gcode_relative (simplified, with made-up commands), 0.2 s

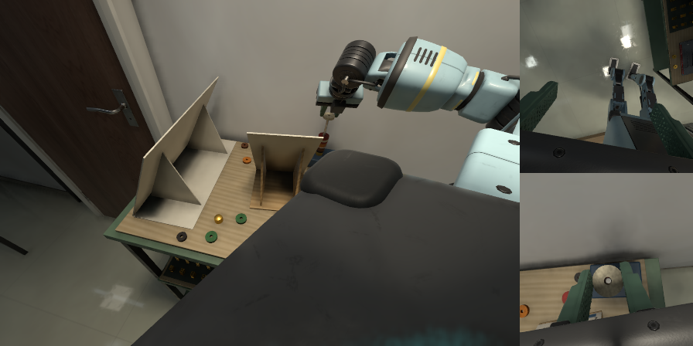R 375 -638 217, 32 -43 -84, -80 -59 0, 33. L 260 240 388, 0 0 -100, 0 -100 0, 110. Base. Head -46 46. Camera 114 -58 557, 49 -50 -71, -72 -70 0

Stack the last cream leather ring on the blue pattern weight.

T1 G91 G1 X0.3 Y0.1 Z-4.7 A0.0 B0.0 C0.0 S30.1
